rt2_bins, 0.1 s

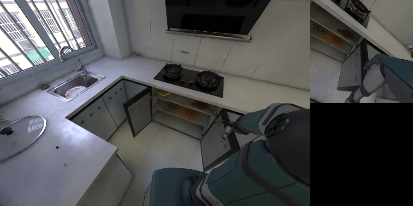R 368 -223 838, -14 11 -99, 77 -61 -17, 83, tips 15 -12 123, 21 42 63, 3 129 121. Base. Head 6 46. Camera 20 180 1434, 69 7 -72, 10 -100 0

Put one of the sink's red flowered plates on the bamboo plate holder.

0 139 131 141 120 117 134 34 128 128 128 128 128 128 128 128 128 128 128 128 128 128
